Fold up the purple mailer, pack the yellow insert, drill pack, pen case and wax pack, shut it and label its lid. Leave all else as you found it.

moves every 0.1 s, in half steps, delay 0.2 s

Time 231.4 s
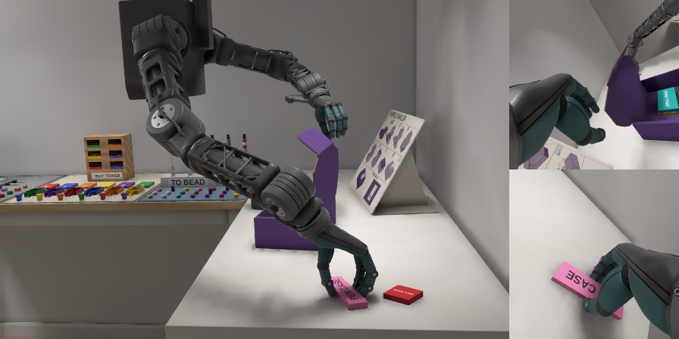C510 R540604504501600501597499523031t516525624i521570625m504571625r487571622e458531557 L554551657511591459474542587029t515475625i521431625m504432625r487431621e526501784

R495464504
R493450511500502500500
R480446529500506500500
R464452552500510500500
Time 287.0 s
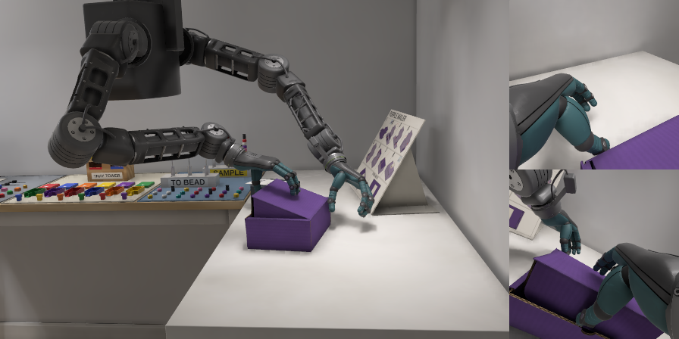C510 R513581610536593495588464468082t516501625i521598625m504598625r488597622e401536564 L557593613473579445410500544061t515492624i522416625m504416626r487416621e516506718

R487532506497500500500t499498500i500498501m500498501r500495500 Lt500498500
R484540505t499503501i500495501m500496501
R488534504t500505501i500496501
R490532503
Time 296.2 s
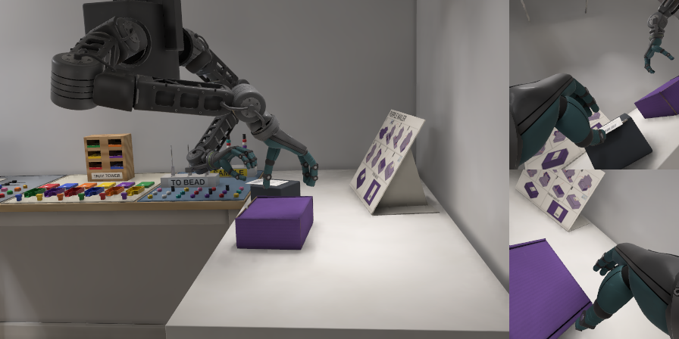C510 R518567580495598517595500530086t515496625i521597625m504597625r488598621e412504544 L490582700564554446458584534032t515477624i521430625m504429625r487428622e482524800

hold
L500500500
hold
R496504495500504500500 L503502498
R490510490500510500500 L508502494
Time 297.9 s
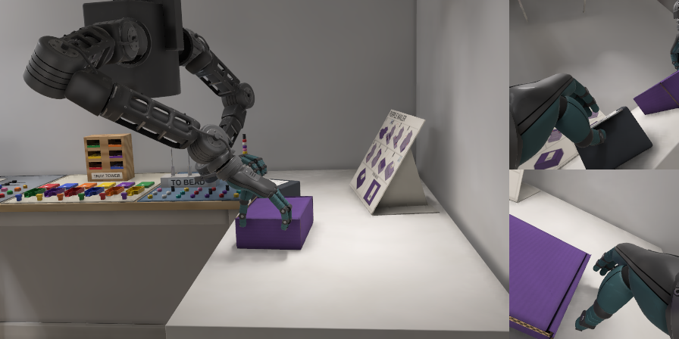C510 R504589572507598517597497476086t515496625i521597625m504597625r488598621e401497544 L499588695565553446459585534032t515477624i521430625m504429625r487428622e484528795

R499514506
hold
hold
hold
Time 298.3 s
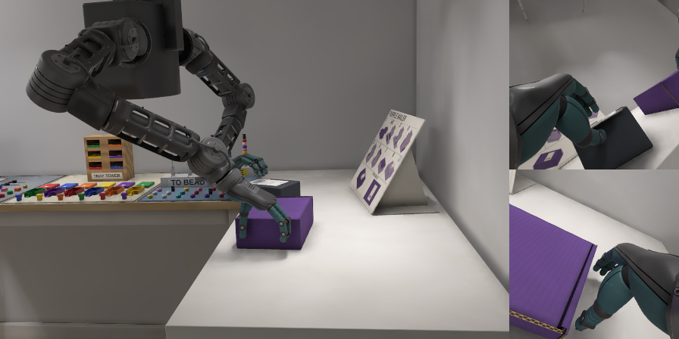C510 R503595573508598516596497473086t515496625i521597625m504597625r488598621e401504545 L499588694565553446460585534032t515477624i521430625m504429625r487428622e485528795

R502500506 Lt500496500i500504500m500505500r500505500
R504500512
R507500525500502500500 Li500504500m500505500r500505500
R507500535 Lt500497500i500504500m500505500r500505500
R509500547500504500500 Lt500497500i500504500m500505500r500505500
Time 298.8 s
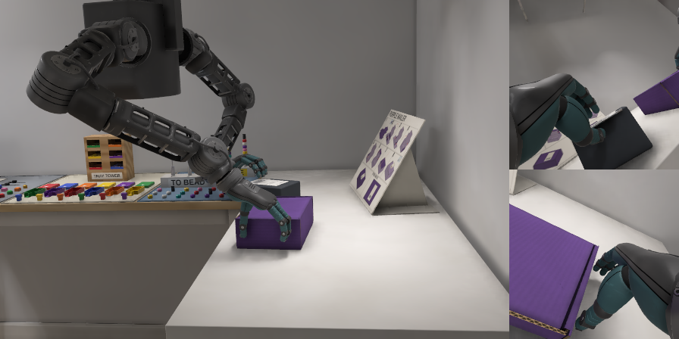C510 R504595575508598516596497474086t515496625i521597625m504597625r488598621e401505545 L499588694565553446459585534026t515474624i521433625m504433625r487432622e485528795

R513500551500506500500t501502500i500498500m500499500 Lt500497500i500505500m500505500r500505500
R513500551500508500500t501507501i500495501m500497500 Lt500497500i500505500m500505500r500505500
R512500544500508500500t501512501i500493501m500496500 Lt500497500i500505500m500505500r500505500
R508496529t502509501i500495501 Lt500496500i500505500m500505500r500505500
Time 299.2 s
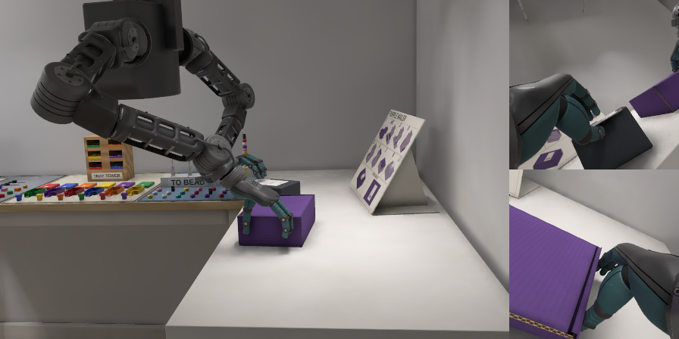C510 R506595582508598516596497471085t514497625i521597625m504597625r488598621e402511548 L499588694565553446459585534018t515471624i521438625m504439625r487438622e485528795

R506488513500500500500t502503500i500499500m501500500 Lt500496500i500505500m500505500r500505500
R502470490500492500500t502489498i500506499m500503500 Lt500496500i500505500m500505500r500506500
R500450474500484500500t501487498 L502500499t500496500i500505500m500504500
R502430465501476502500t500491499 Lt500496501i500504500
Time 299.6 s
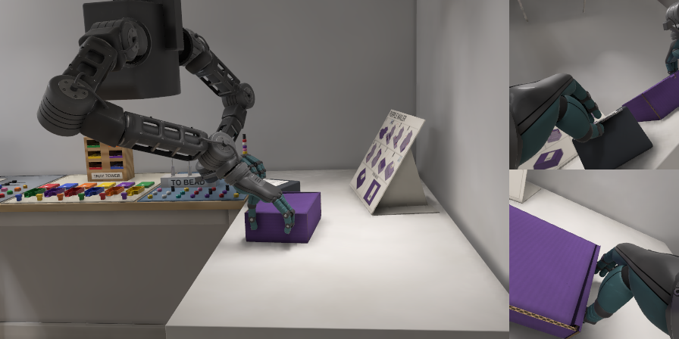C510 R507594589509598515595497468071t514506626i521591626m504594625r488598621e403516550 L499588694565553446459585534007t515467624i521444625m504445626r487444622e485528795

R505420465501470504500t500498500m500501500 Lt500499500r500502500
R511416468501466504500t500502500 Lt500495498i500503498m500503498r500505500
R513420474501466504500t500502500 Lt501490496i499506497m500505497
R512436483501472502500 Lt501486495i499508496m500505497r501503499
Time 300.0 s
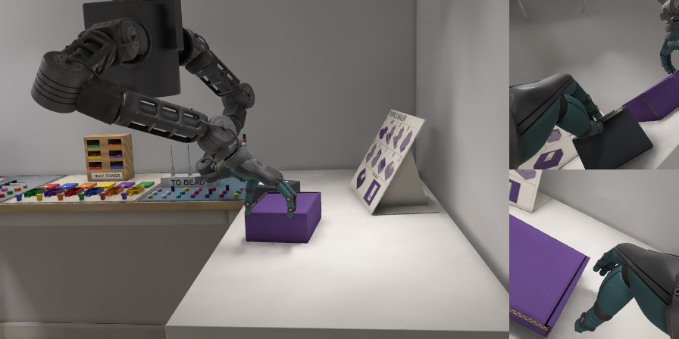C510 R508582583505598517598498482087t515495624i521597625m504597625r488598621e404502544 L499588694565553446460585534002t515464625i521447626m504448626r487449622e485528795

R508456491501482502500 Lr501504498
R502478496501490502500 Lm500505498
Li500507498
hold
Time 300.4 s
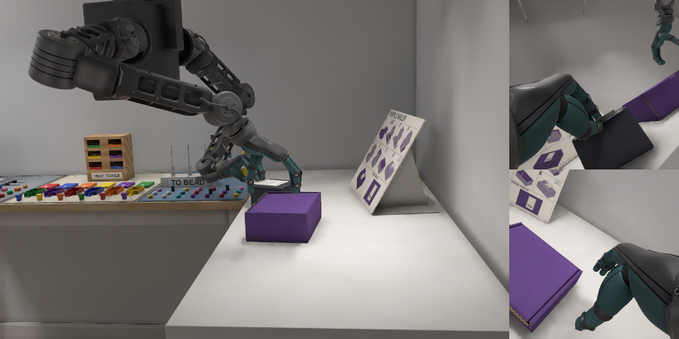C510 R510569580500599517600500502085t515497624i521597625m504597625r488598621e404493542 L499587694565553446460585534000t515462624i521449625m504449625r487451622e485528795

hold
hold
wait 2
R500502500
hold
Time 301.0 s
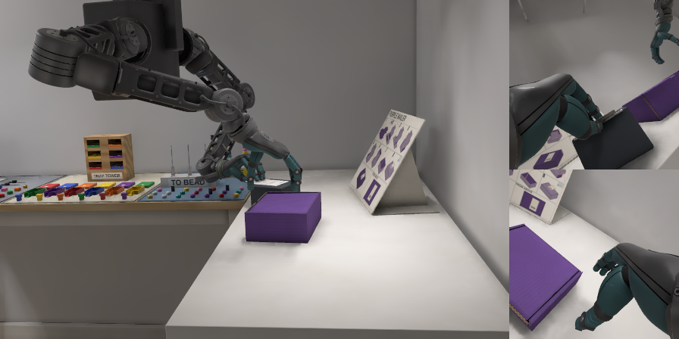C510 R509568579499598517600500503085t515497624i521597625m504597625r488598621e404492542 L499587694565553446460585534000t515463624i521450625m503449625r487451622e485528795

hold
hold
R502498499500496500500t500513500i500488500m500488500r500488500 L500496500
R504498499500492500500 L500490500
R509496498500484500500t500512500i500489500m500488500r500488500 L500476500
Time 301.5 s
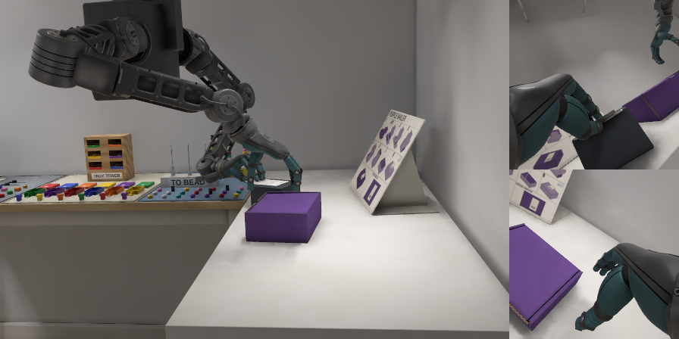C510 R509568579499598518600500503085t515497624i521597625m504597625r488598621e404492542 L499587694565553446460585534000t515463624i521450625m503449625r487451622e485528795

R512496498500478500500t500511500i500489500m500488500r500488500 L498460501
R513496497500474500500t500511500i500488500m500488500r500488500 L498438501t501485495i499506497
R513496497502476499500t500510500i500488500m500488500r500488500 L496424501t501486496i499505498m501502500e501464527
R509498498500480500500t500509500i500489500m500489500r500489500 L496422501t501487496i499507497m501504499e501462527
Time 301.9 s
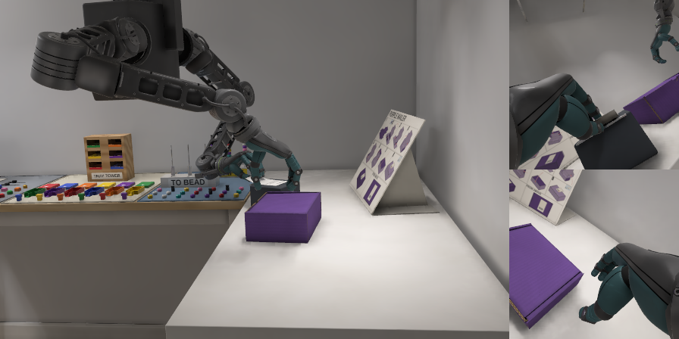C510 R511568579497598517599500513055t515512624i521582626m504581626r488582622e405494543 L499583694565553446459585534000t515464624i521452624m504452624r488455621e484526797

R506498498500486500500t500509500i500494500m500495500r500495500 L497422493500498500500i499508497m501505498
R504498499t500499500i500498500m500499500r500496500 L504436473500496500500
Rt500504499i500495499m500497499 L510454448499494498500
Rt500503500i500498500m500498500 L519474415498490497500
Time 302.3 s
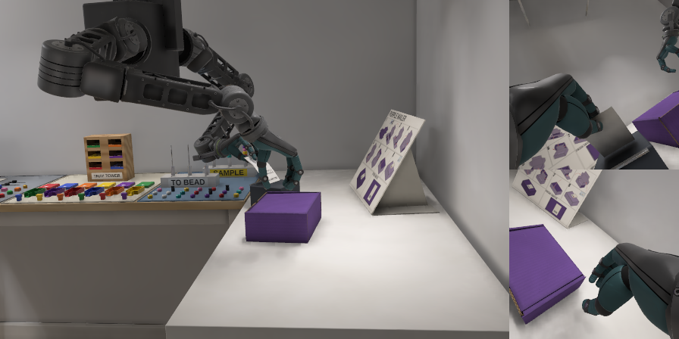C510 R512567579495598517596500526030t515523624i521568626m504568626r488569622e407498543 L498570694565553446459585534000t515463624i521451625m504452625r488455621e484519802

Rt500505499i500497499m500499499 L526490395498486497500e539574402
Rt501509498i500495499m500498499 L529500382499486498500e537578383
Rt500501500i500499500m500499500 L529502379499486498500e528572378
Rt500504499i500498500m500498500 L527502381499486498500e514566376
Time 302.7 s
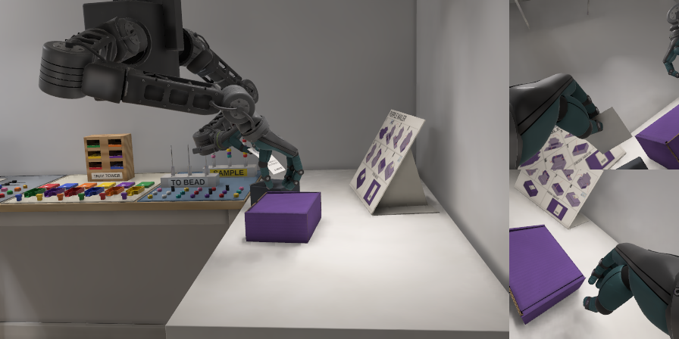C510 R513567579495598517596500528023t515528624i521564625m504566625r488567622e407498543 L502562680569552450458586531000t515463624i520452625m505452625r488455621e489527791

Rt499496502i500504501m500501501 L527500381500486497500e507556374
Rt499497501 L529500382500484497500e500546375
L529500382498486497500e494536374
Rt500499500 L529500382498486497500e488526373
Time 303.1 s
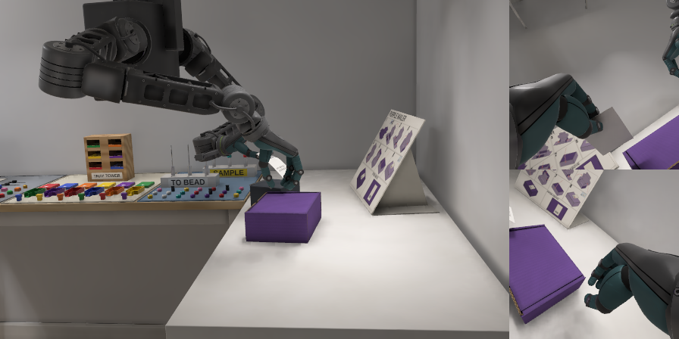C510 R513567579495598517596500528017t515531623i521562625m504565625r488567622e407498543 L508562656575550457457587526000t515463624i520452625m505452625r488455621e493541767

L529502382499486498500e483518373
L528502385499486498500e478510377
L525502393499488498500e476502383
L519500418499490498500e477496411
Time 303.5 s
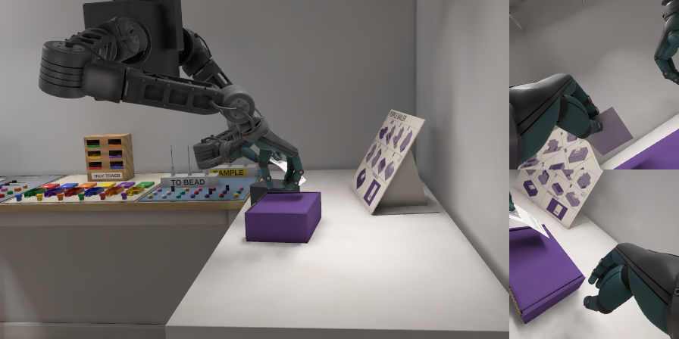C510 R513567579495598517596500528022t515528624i521565626m504566625r488567622e407498543 L514562632580548464456588520000t515463624i520452625m505452625r488455621e491547741

L513500446e475500443
L507500477500498500500e483504475
L502502493
hold
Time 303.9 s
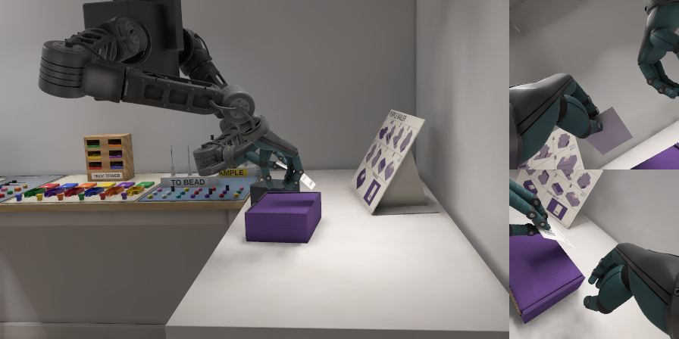C510 R513567578495598517596500528022t515528624i521565626m504566625r488567622e407498543 L518562615583547470456588516000t515463624i520452625m505452625r488455621e486547722

hold
hold
L496508501
R500500503 L490518503e480512503
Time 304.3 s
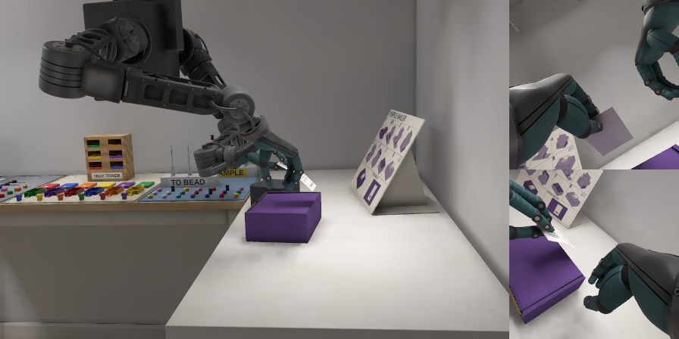C510 R513567579495598517596500528022t515528624i521565626m504566625r488567622e407498543 L519562614583547470456588516000t515463624i520452625m505452625r488455621e485547721

R503502513497502502500 L481532505e464522506
R507508531493504508500 L473544508m500505497
R516516559488506514500 L470548511
R525520580483510521500 L470548511e467518503
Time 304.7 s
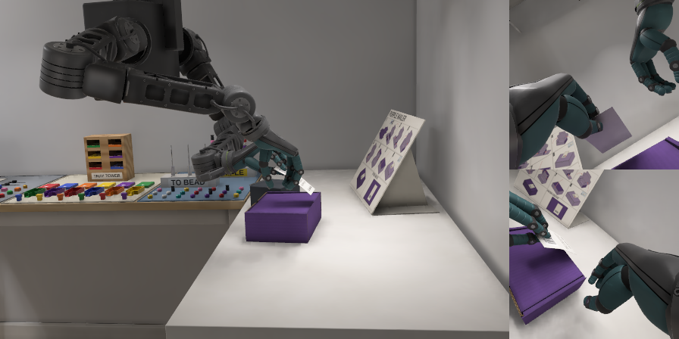C510 R513567580494599516596502527022t515528624i521565626m504566625r488567622e407498543 L516567615583547470456588516000t515463624i520452625m505452625r488455621e481549722

R531522596480512523500 L472546510e458522505
R532524600479514525500 L472544510
R529526594479512522500 L478538507
R526526584482510519500 L482534507
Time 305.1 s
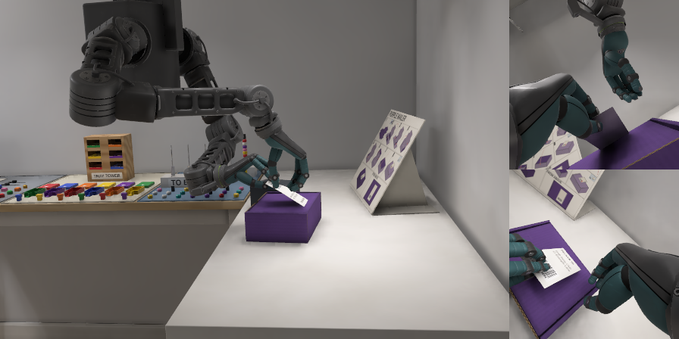C510 R517571595481598506597518519022t515528624i521565626m504566625r488566622e419512548 L510576617583547470456588516000t515463624i520452625m505452624r488455621e474553723

R520530566489506512500 L488528504
R512532550495504507500 L490518503
R507534535e525516521 L496508501
R506530526498500501500
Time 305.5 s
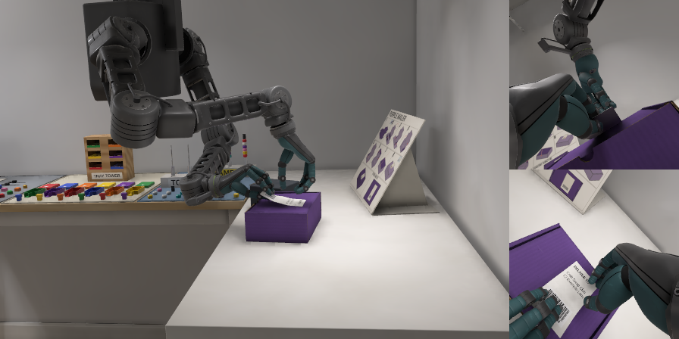C510 R522577611470595497595530511022t515528624i521565626m504566625r488566622e436525558 L507583618583547470456588516000t515463624i520452625m505452624r488455621e470555722

R505526519
R502524512
R501520504
R500518500
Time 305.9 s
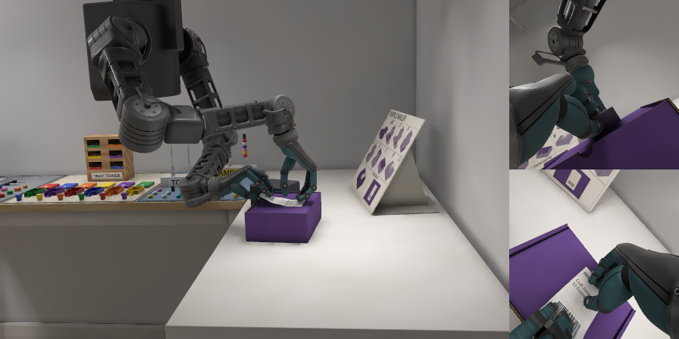C510 R523582616469595497594531510022t515528624i521565626m504566625r488566622e440529562 L507583618583547470456588516000t515463624i520452625m505452624r488455621e470555722

R497516500
R494516499i500504501
Ri501506501
Ri501507502m500504502 Lt502488496
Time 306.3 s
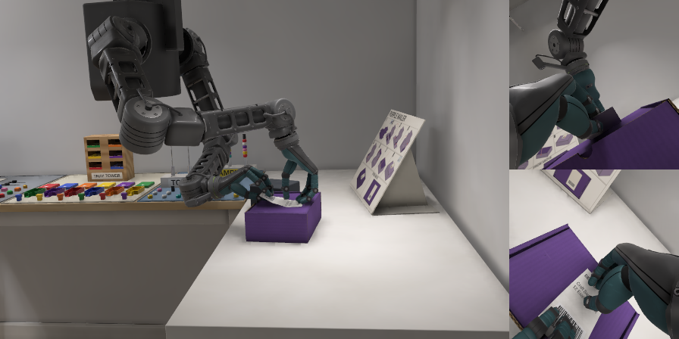C510 R524584616470595497595530510019t515528624i521561624m504563624r488566622e440530563 L507583618583547470456588516000t515463624i520452625m505452624r488455621e470555722

Ri501508502m500505502
Ri501509502m499506502
Ri500510503
Ri500511503m499507503
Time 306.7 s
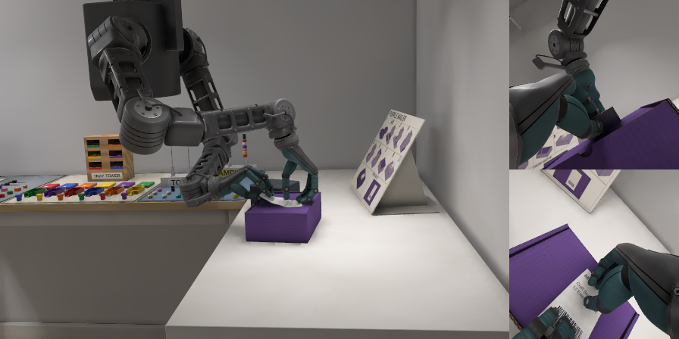C510 R524584616470595497595530510018t515528624i521561624m504562624r488566622e440530563 L507583618583547470456588516000t516463624i520452625m505453624r488455621e470555722

hold
Ri501512503m500507503 L498502501
Ri501513503m500508503
Ri501514503
R494516499m500508503 L498500501
Ri501515503m500509503
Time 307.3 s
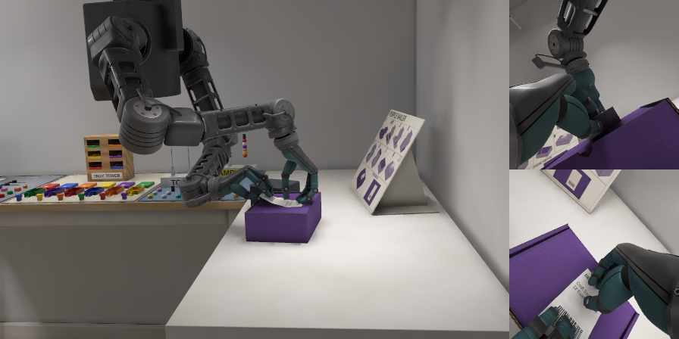C510 R524584616470595497595530510019t515528624i521562624m504564624r488566622e440530563 L507584618583547470456588516000t516463624i520452625m505453624r488455621e470555722

Ri501516503
Lt501494498i500504498m500502498
Ri501517503m499510503 Lt501500500i500501500m500501500
Ri501518503 Lt500502500i500498500m500498500r500498500
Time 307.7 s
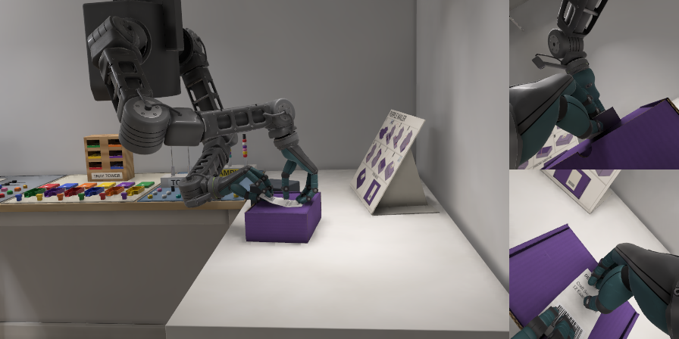C510 R524584616470595497595530510019t515528624i521562624m504564625r488566622e440530563 L507584618583547470456588516000t516463624i520452625m505453624r488455621e470555722

Ri501519503m499510504 Lt500504500i500495500m500496500r500495500
Rm500511504 Lt500509499i500487500m500487500r499488500
Ri501520503 Lt500509500i500485501m500487501r499484501
Lt499508499i500490500m500490501r500488501
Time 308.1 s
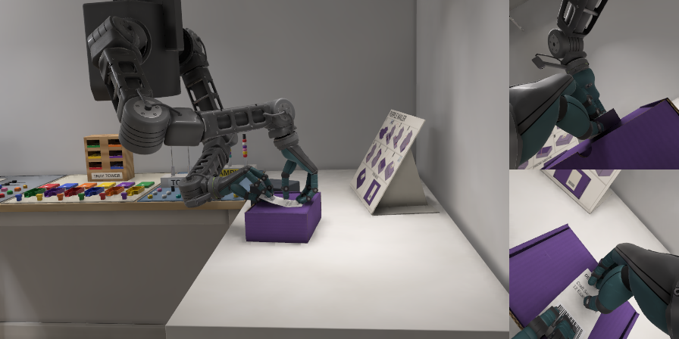C510 R524584616470595497595530510020t515528624i521562625m504564625r488566622e440530563 L507584618583547470456588516000t515466625i520451625m504451624r488453620e470555722

Ri501521503 Lr501493501
Ri501522503m499512504 Lt499504500
Lr500499500
Ri501523503
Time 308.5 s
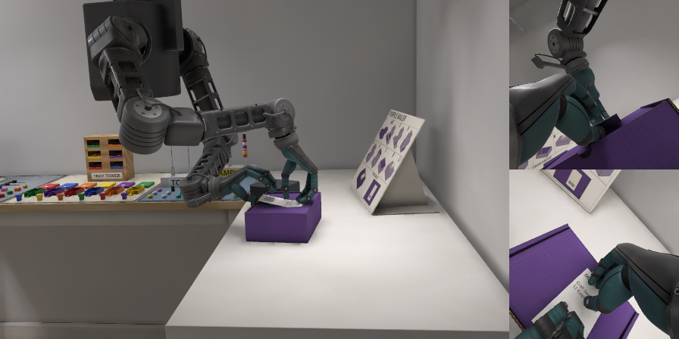C510 R524584616470595497595530510020t515528624i521563625m504564625r488566622e440530563 L507583618583547470456588516021t515473624i521437625m504437625r487437621e470555722

hold
Ri501523502
hold
Ri501523502m500511503 Lt500502501
L493502503
L491502505e488506504
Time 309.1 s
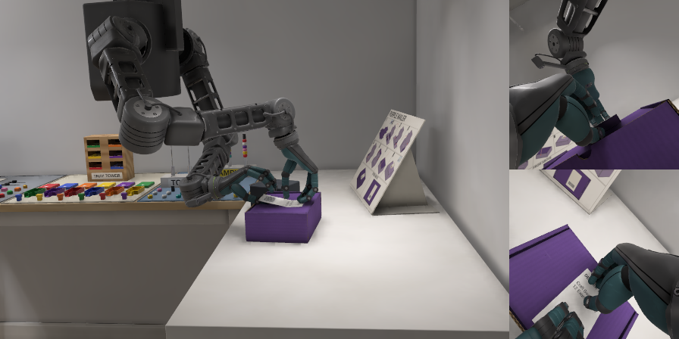C510 R524583616470595497595530510022t515528624i521565625m504566626r488566622e440530563 L507583618583547470456588516021t515473624i521437625m504437625r487436621e470555722

L487500506e481508508
L479498506e478510510
Ri501522501m500509502 L476498509t500502500e482508509
L479498509
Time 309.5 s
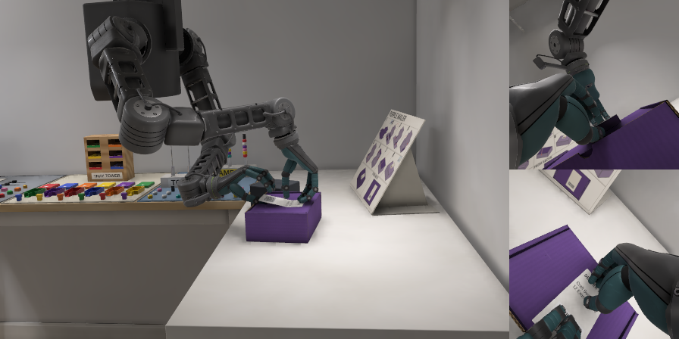C510 R524583616471596497595530510023t515528624i521566626m504567626r488566622e440529563 L505583618583547470456588516021t515473624i521437625m504437625r487436621e468556723

Rm500508502 L483498508t500500501
L490498503t500498500
Rm499507503 L494500502t500497500
Lt500496499
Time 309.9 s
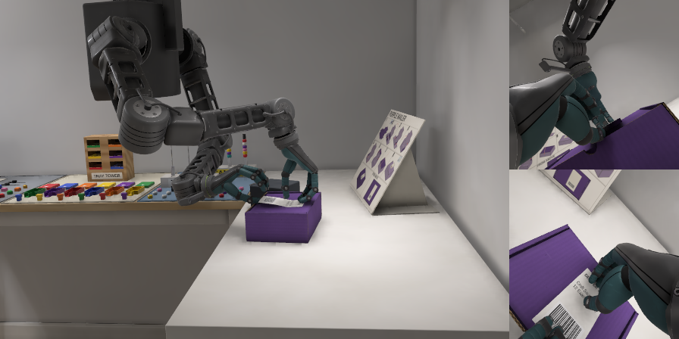C510 R524583616471596497595530510024t515528624i521566625m504568625r488566622e440529563 L502582619583547470456588516022t515475625i521437625m504437625r487436621e465557725

Ri501520502m499506503
hold
Rm500506503 Lt500499500
Ri501520503m500505503 L495498504
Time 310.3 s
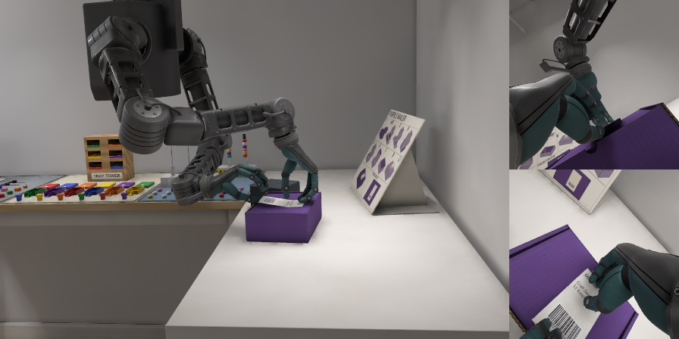C510 R524583616471596497595529510024t515528624i521566625m504567625r488566622e440529563 L501582619583547470456588516019t515471624i521437625m504437625r487436621e465557725

L489496509
R492516499 L479492519
R492508499i501520502 L470486537
R490496500m500504501 L472478558
